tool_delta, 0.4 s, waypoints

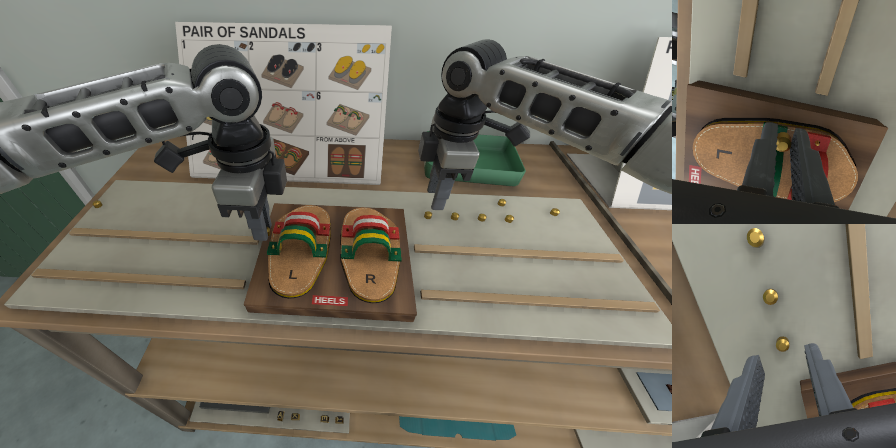R 177 358 418, 0 100 -1, -6 -1 -100, 36. L -111 336 319, 0 100 0, 7 0 100, 13. Base. Head 3 46. Camera 426, 0 72 70, 100 0 0

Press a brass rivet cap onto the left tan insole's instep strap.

R501498516501500500500 L489493510500500500487 B500500500 E499500
